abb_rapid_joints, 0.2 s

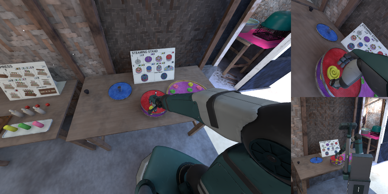R joints -43 5 137 1 0, 361 304 119, 0 0 -100, 73 68 0, 54, tips 15 12 124, 21 81 125, 4 81 125. Torso joints 565. Base. Head 24 53. Camera 8 204 708, 55 25 -80, 41 -91 0
MoveAbsJ [-43.3,4.8,137.1,1.1,0.1], vmax, fine, tool0;
g_MoveTo 53.8;
Set_thumb [14.7,12.2,124.3];
Set_index [21.3,81.1,125.5];
Set_middle [4.1,81.0,125.3];
Set_torso [564.7];
Set_base [0.0,0.0,0.0];
Set_head [24.2,52.8];

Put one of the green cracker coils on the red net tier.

MoveAbsJ [-40.6,-0.9,140.9,3.1,-0.1], vmax, fine, tool0;
g_MoveTo 53.7;
Set_thumb [14.7,12.6,124.3];
Set_index [21.2,81.2,125.5];
Set_middle [4.1,81.3,125.3];
